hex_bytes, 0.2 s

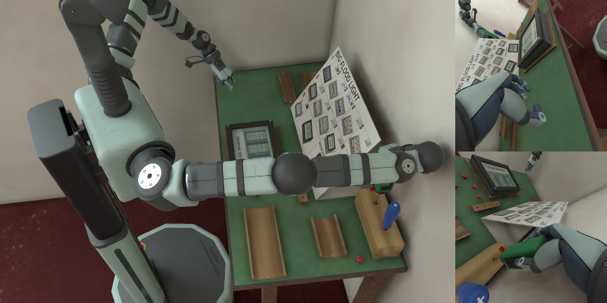R 343 865 619, 7 100 2, -25 0 97, 35, tips 14 13 105, 17 62 105, 4 60 105, -11 58 102. L -83 1015 1155, 19 98 7, -59 6 81, 20, tips 14 -17 90, 14 -62 91, 5 -37 62, -8 -34 56. Base. Camera 1869, -6 77 64, 100 8 0

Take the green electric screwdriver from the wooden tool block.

7EF7F76D6800800800BE7800800800800800800800800800800800800800800800800800800C17800800800800800800800800800800800800800800800
